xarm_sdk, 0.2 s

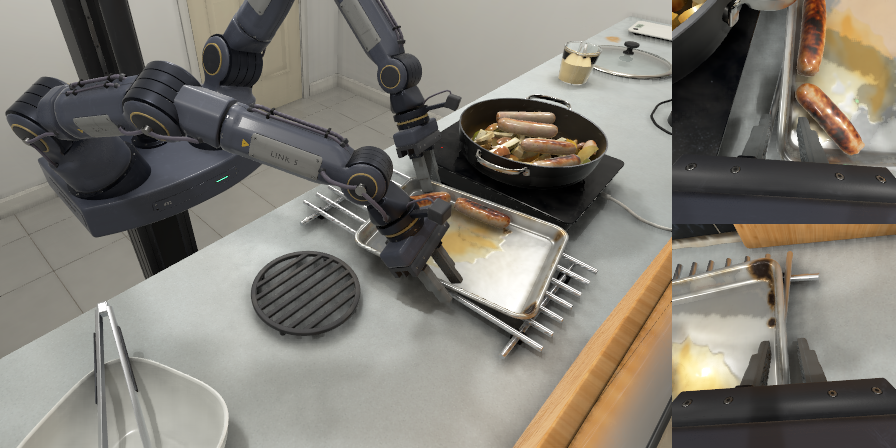R 768 101 48, 60 26 -76, 20 -97 -17, 30. L 579 308 49, 52 -5 -86, 20 -97 17, 30. Camera 987 -370 585, -54 54 -65, 70 71 1
right.set_servo_cartesian([767.7, 101.0, 48.3, -167.3, -39.1, 3.5])
right.set_gripper_position(232)
left.set_servo_cartesian([579.5, 307.6, 49.4, 168.7, -29.3, 17.1])
left.set_gripper_position(232)

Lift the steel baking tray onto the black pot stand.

right.set_servo_cartesian([768.7, 101.3, 47.9, -167.2, -39.3, 3.5])
left.set_servo_cartesian([580.1, 307.9, 48.7, 168.8, -29.4, 17.2])
